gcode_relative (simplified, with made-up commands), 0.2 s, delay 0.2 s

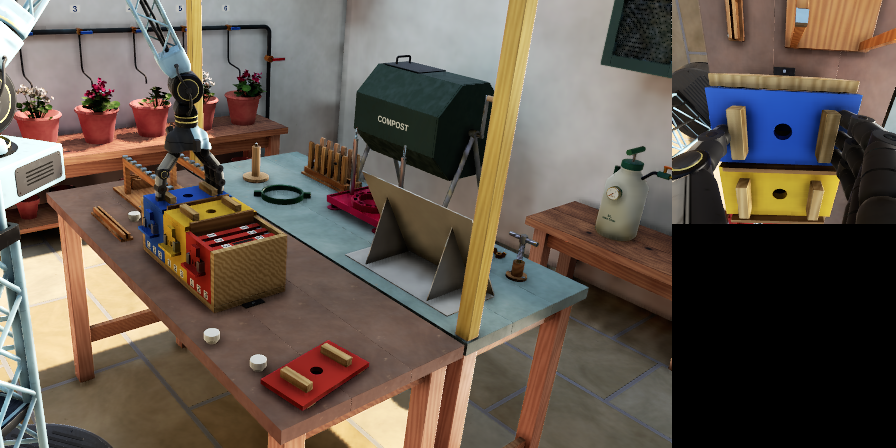R 566 -207 190, 0 0 -100, 79 -61 0, 134, tips 0 -81 176, 30 76 178, 0 76 178, -30 77 178. Base. Camera -967 -970 832, 90 20 -40, 25 -97 7

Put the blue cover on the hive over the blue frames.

G91 G1 X0.1 Y-0.1 Z-0.6 A0.0 B0.0 C0.0 S138.9
M100 (thumb) 0.0 -35.6 -3.7
M100 (index) 0.0 20.7 -2.8
M100 (middle) 0.0 21.8 -3.0
M100 (ring) 0.0 20.2 -2.9
